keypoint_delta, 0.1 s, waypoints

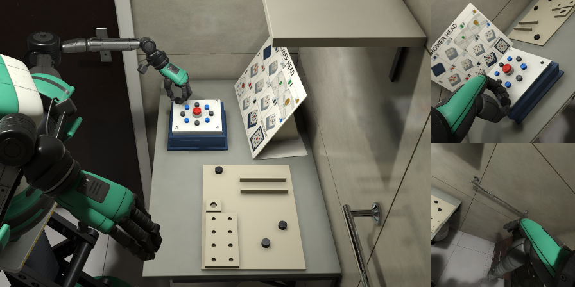R -146 607 435, 0 100 0, 98 0 -19, 96, tips 15 -12 123, 21 106 124, 4 106 125, -13 107 122, -28 104 102. L -130 1059 1347, -1 100 0, -97 -1 26, 17, tips 15 -32 124, 24 -63 126, 6 -64 125, -10 -43 56, -22 -42 51. Base. Camera 1154, 1 69 72, 100 -1 0

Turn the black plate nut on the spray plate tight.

R500500500500500500500501499t500500500 L501500501526501509474500489t501486495i499507498m501506497r500500500l500500500 B500500500
